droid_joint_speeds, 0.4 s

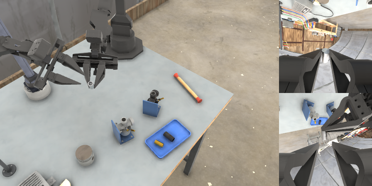R joints 73 13 83 -50 44 89, 323 37 272, 70 49 -52, -33 86 38, 28. L joints 60 -3 129 22 -31 -13, 333 68 228, 65 -75 -12, 75 66 -8, 15. Camera 777 -199 748, -44 49 -75, 75 66 -1

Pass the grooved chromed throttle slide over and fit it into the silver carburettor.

[0.01, 0.09, 0.09, -0.47, -0.12, 0.45, 0.57, 0.00, 0.00, 0.00, 0.00, 0.00, 0.00, 0.93]
